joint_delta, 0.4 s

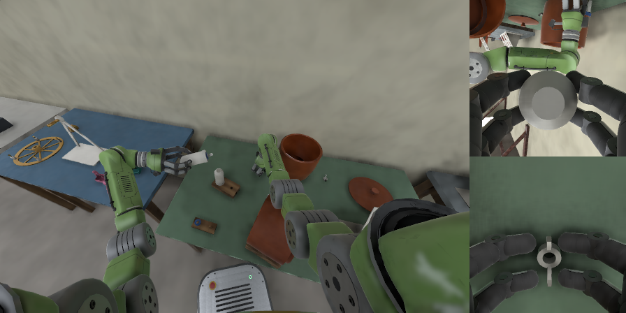R joints 7 34 13 41 33 -105 -95, 621 -267 6, 0 0 -100, -51 86 0, 17, tips 18 -17 131, 18 17 131, -18 17 131, -18 -17 130. L joints 18 8 43 58 138 -145 -102, 538 104 295, 1 -96 -26, 100 3 -9, 29, tips 18 23 145, 18 -23 145, -18 -24 146, -18 23 145. Torso joints 738. Base. Head -10 50. Camera 111 -13 800, 63 -11 -77, -17 -98 0

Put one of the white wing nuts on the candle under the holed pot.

R499502496497496507498497t500503500i500497500m500497500r500502501 L500500500500501500500485t498469486i504543477m504548467r504454470 B500500500
